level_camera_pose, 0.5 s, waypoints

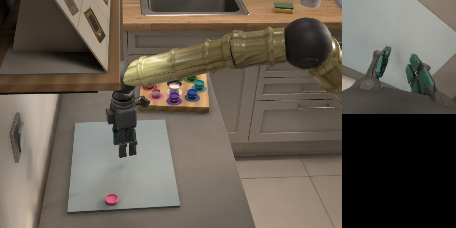R -108 881 1124, 0 100 1, 34 1 -94, 50. Camera 1833, 2 56 83, 100 -3 0
R473720531500600501534501406050

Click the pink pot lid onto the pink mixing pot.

R467725496500600501533501405050
